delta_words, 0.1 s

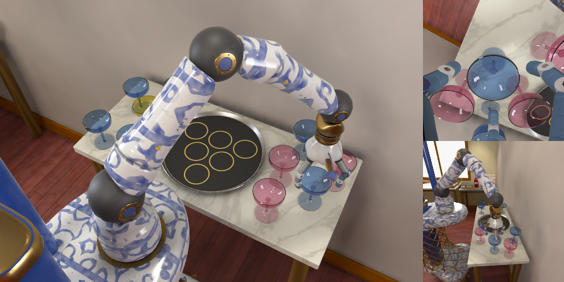R 255 879 644, 0 100 -1, -87 1 49, 102, tips 0 -59 146, 51 30 146, -51 30 146. Base. Camera 1011, -2 75 66, 100 3 0

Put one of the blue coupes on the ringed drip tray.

R down 15 open 1t500500500i500500500m500500500 B500500500
